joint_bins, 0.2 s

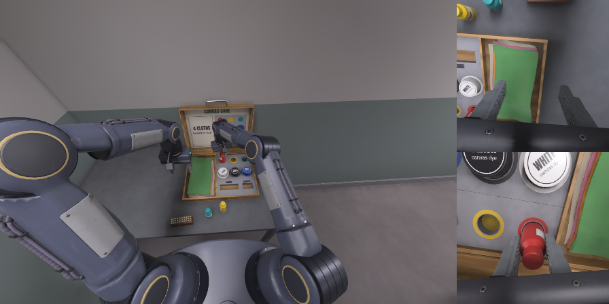R joints -17 80 3 39 -24 69 12, 639 5 73, 0 0 -100, -27 96 0, 31. L joints -20 23 -12 105 -18 57 20, 436 181 233, 1 0 -100, 0 100 0, 69. Torso joints 569. Base. Head -3 49. Camera 52 -3 780, 66 -3 -75, -5 -100 0

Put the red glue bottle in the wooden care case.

128 131 128 126 128 127 128 62 128 128 128 128 128 128 128 159 128 128 128 128 128 128
